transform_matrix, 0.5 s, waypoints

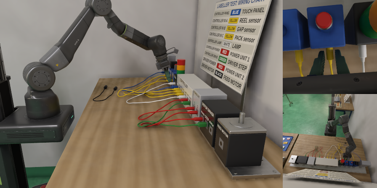R 698 260 920, 33 -1 -94, 0 -100 0, 21. Base. Camera 455 -1025 1242, 6 95 -30, 100 -6 -1
matrix: 0.944 -0.003 0.331 0.698 -0.002 -1.000 -0.005 0.260 0.331 0.004 -0.944 0.920; gripper: 0.021
base: 0.000 0.000 0.000

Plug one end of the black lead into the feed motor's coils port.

matrix: 0.945 -0.003 0.327 0.696 -0.001 -1.000 -0.007 0.260 0.327 0.006 -0.945 0.928; gripper: 0.025
